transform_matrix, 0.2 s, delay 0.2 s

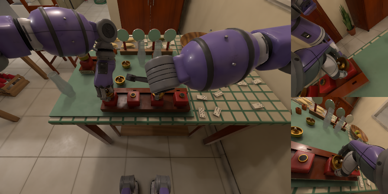R 451 -55 117, 0 1 -100, 94 -34 -1, 45, tips 10 16 124, 24 76 125, 6 76 125, -11 43 56. L 450 161 117, -1 0 -100, 100 -8 -1, 45, tips 21 -16 124, 23 -78 125, 5 -75 125, -10 -43 56. Base. Head 0 56. Camera 174 0 483, 57 0 -82, 0 -100 0
right matrix: 0.336 0.942 -0.003 0.451 0.942 -0.336 0.013 -0.055 0.011 -0.007 -1.000 0.117; gripper: 0.045; thumb: 0.010 0.016 0.124; index: 0.024 0.076 0.125; middle: 0.006 0.076 0.125; ring: -0.011 0.043 0.056
left matrix: 0.078 0.997 -0.006 0.450 0.997 -0.078 -0.002 0.161 -0.003 -0.005 -1.000 0.117; gripper: 0.045; thumb: 0.021 -0.016 0.124; index: 0.023 -0.078 0.125; middle: 0.005 -0.075 0.125; ring: -0.010 -0.043 0.056
base: 0.000 0.000 0.000
head: -0.001 0.970

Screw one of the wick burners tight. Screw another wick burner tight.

right matrix: 0.346 0.938 -0.005 0.452 0.938 -0.346 0.007 -0.055 0.005 -0.007 -1.000 0.117; gripper: 0.030; thumb: 0.015 0.027 0.123; index: 0.023 0.071 0.124; middle: 0.006 0.071 0.124
left matrix: 0.088 0.996 -0.003 0.451 0.996 -0.088 0.001 0.161 0.000 -0.003 -1.000 0.118; gripper: 0.031; thumb: 0.017 -0.027 0.123; index: 0.023 -0.072 0.125; middle: 0.006 -0.070 0.124; ring: -0.010 -0.042 0.056
head: -0.002 0.968
